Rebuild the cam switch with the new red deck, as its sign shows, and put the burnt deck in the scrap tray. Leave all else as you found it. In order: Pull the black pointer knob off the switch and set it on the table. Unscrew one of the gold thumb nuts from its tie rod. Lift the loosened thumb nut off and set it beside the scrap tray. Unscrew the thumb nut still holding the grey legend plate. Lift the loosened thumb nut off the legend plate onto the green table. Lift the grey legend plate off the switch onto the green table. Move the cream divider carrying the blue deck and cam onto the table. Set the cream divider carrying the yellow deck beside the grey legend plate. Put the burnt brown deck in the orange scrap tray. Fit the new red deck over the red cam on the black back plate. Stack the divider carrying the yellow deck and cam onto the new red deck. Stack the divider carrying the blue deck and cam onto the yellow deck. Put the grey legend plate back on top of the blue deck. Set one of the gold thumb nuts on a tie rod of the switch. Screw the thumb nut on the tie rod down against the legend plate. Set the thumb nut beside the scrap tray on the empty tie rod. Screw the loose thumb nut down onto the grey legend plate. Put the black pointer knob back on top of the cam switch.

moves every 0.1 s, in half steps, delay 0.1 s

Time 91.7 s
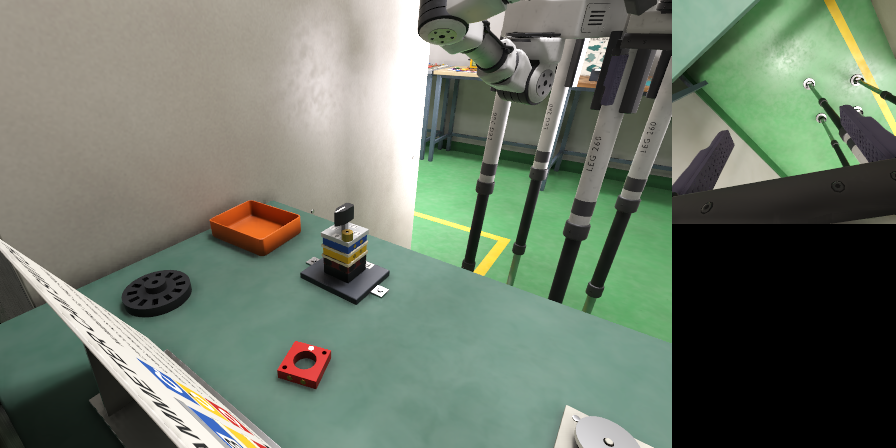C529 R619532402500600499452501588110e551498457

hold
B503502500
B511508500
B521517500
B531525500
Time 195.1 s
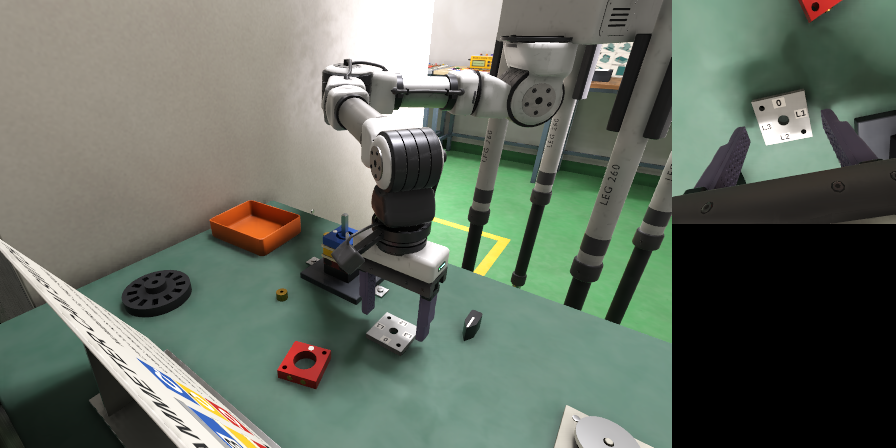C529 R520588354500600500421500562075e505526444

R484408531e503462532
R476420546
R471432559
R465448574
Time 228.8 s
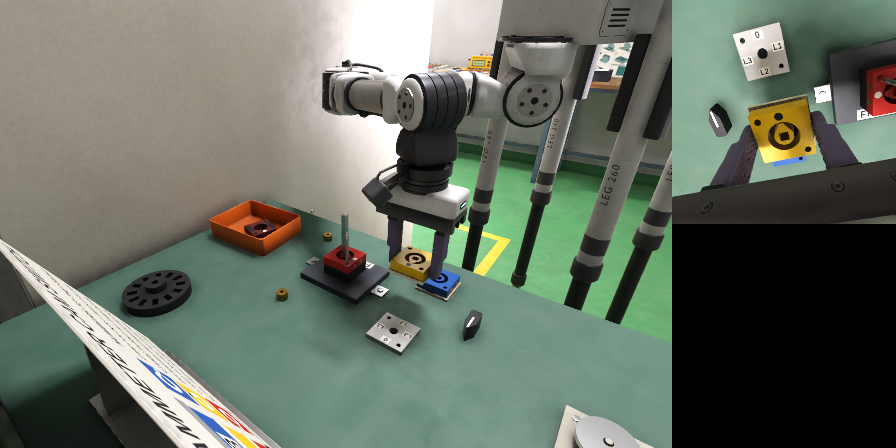C529 R528576370500600500421500561055e505529459

R434450550e513448563
R429464555e515464563
R429480555e514490561
R434492552
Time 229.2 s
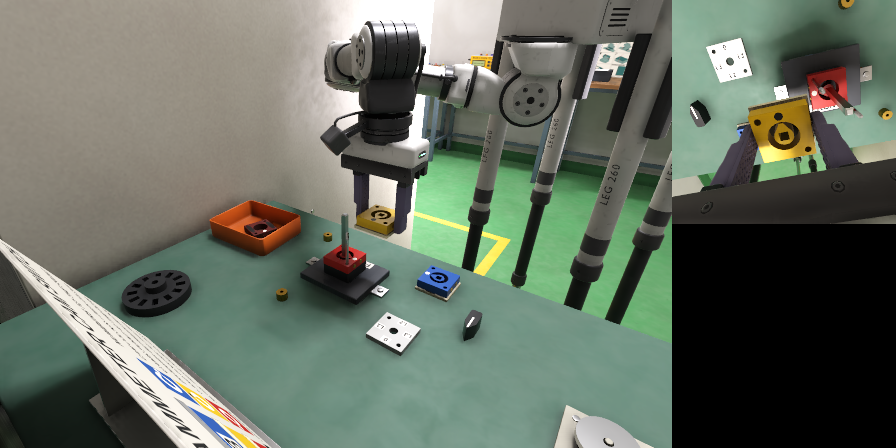C529 R515567380500600500421500561055e507522469

R452502538
R472504524
R487502511
hold
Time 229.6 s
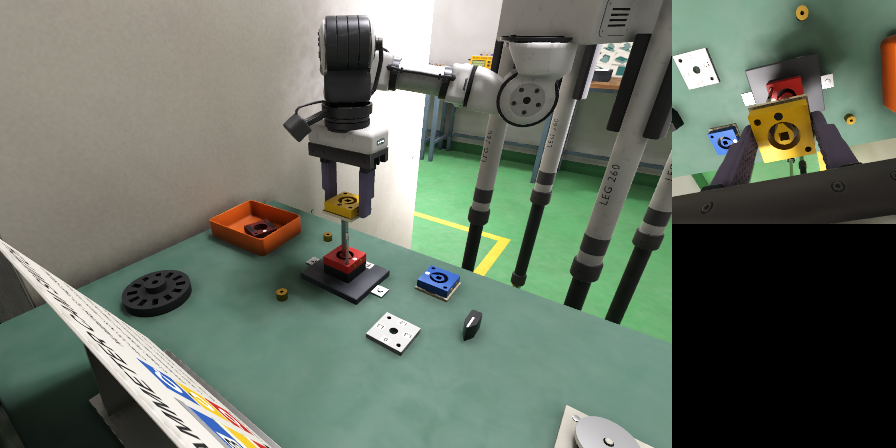C529 R504566388500600500421500561055e509523478

hold
hold
R500506498
R500514498500502500500
R500516500
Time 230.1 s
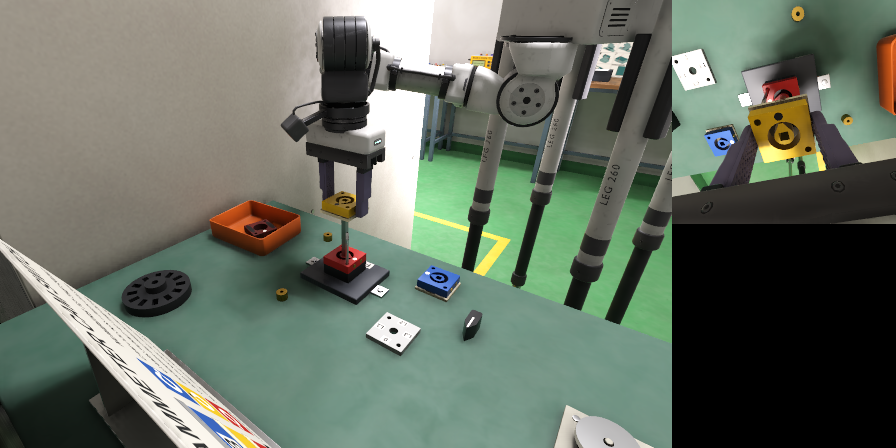C529 R504567388500600500421500561055e509523478

R500516500
R500518500
R500520500
R500518500
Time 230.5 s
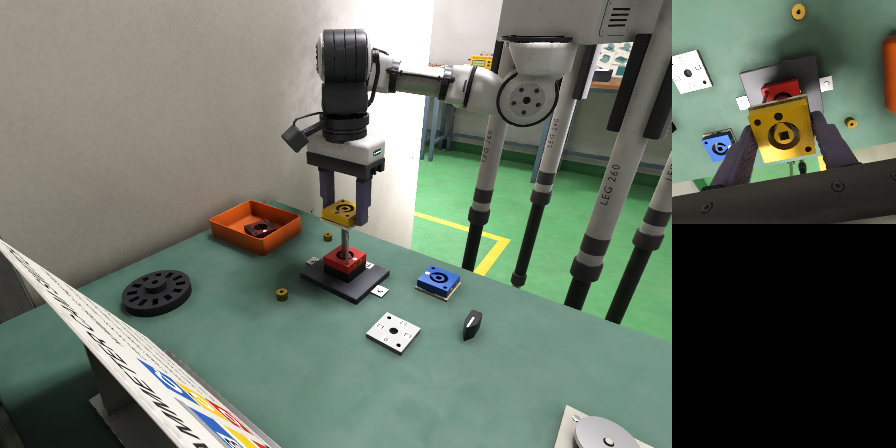C529 R504571388500600500422500562055e509525478

R500514500
R500512500
R500512500
hold
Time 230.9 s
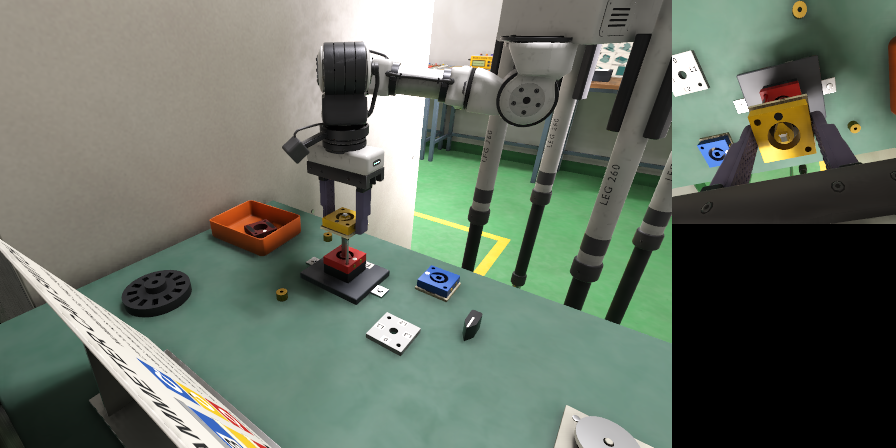C529 R504574388500600500421500562055e509527478

hold
hold
R500512500
R500526500
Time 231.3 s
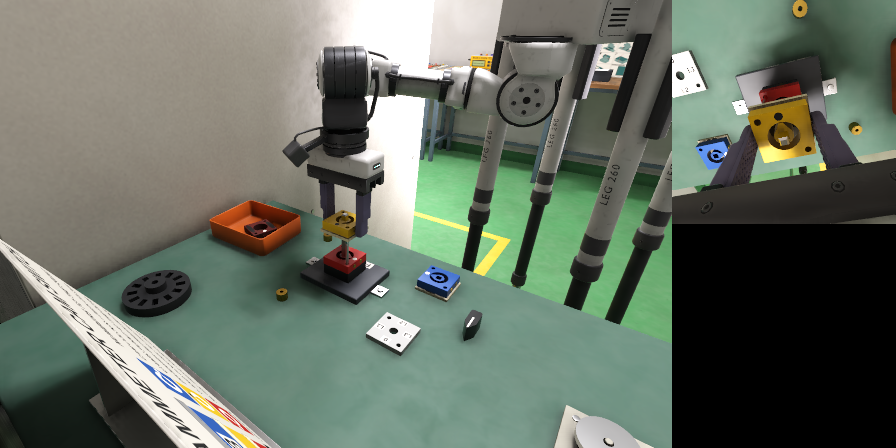C529 R504574388500600500421500562055e508527478

R500538500
R500540500
R500538500
R500532498
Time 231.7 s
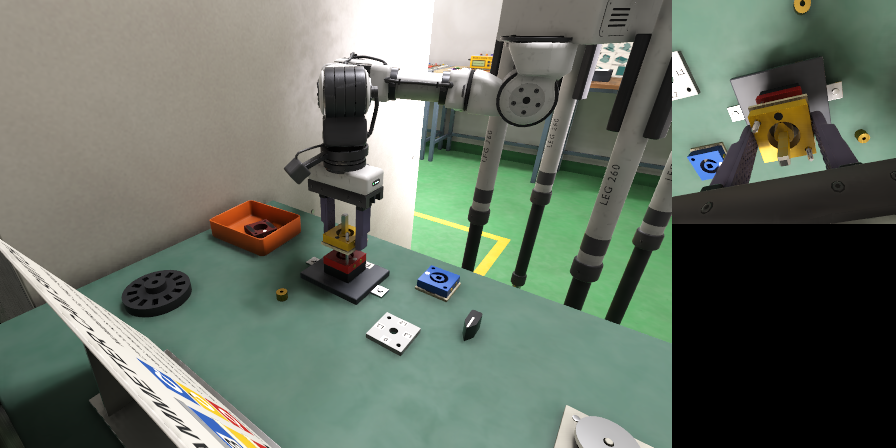C529 R504583388500600500422500562055e508531479

R500522500
R500512500
hold
hold
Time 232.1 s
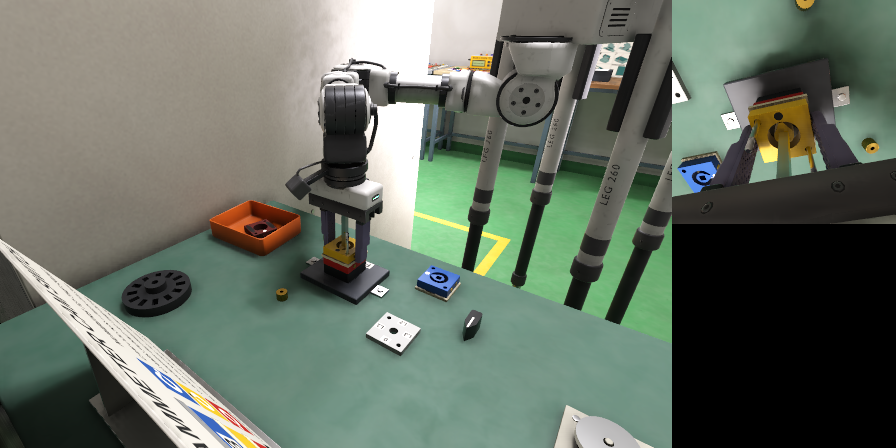C529 R504586388500600500422500562055e508533479

R500502500500500500515
hold
hold
R500498500
R500484500
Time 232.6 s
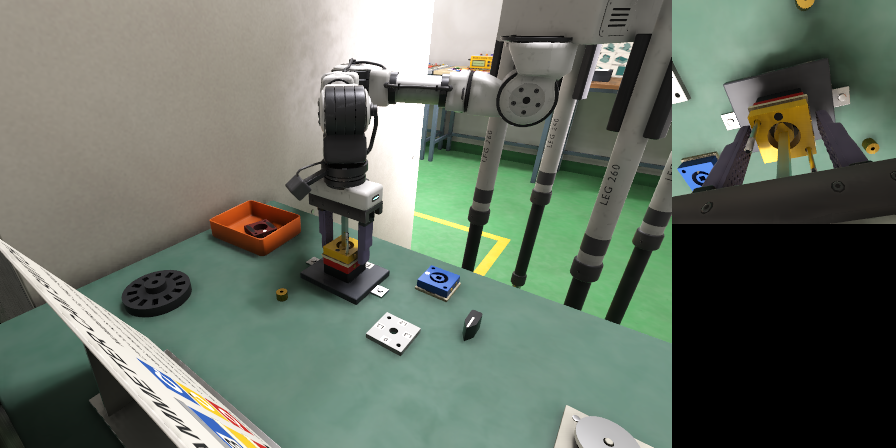C529 R504587388500600500422500562070e508533479

R500466500
R500446500
R500430500
R500422500
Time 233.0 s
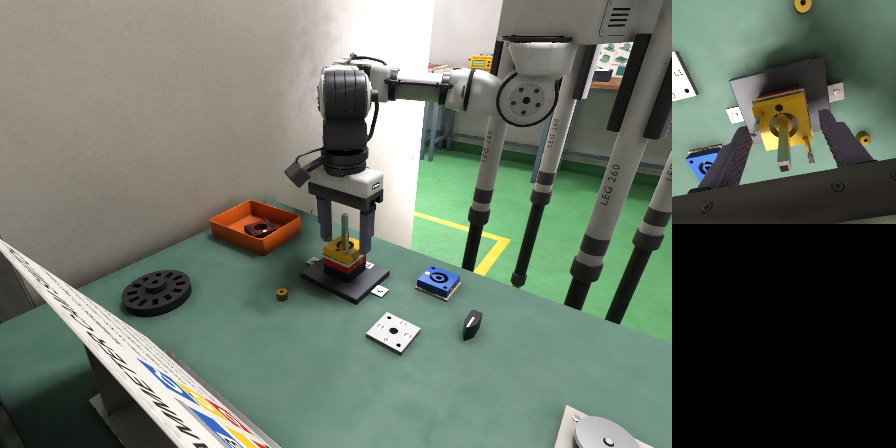C529 R504578388500600500421500562070e509527479

R504426499500500500504
R524442496
R547460491
R576482486
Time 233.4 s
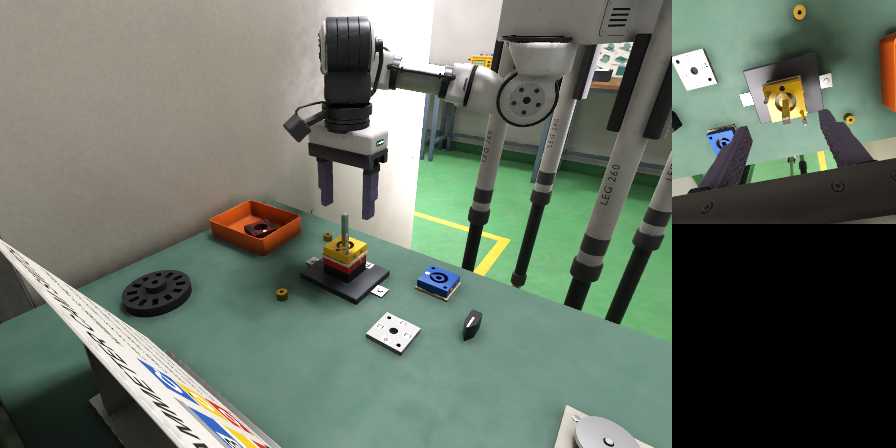C529 R507564388500600500422500562070e509520477

R595500482
R602520480
R597534481
R586556484
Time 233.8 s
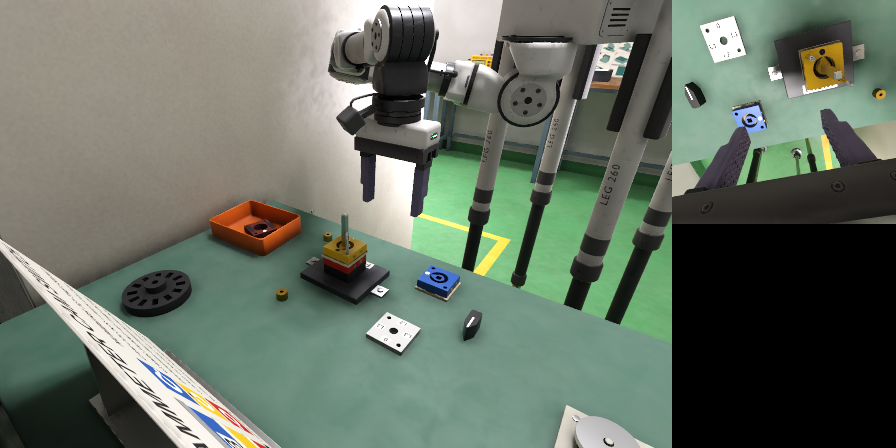C529 R527565384499600500421500562074e508519471

R573574487
R552590490500498500500
R535594492
R517578496
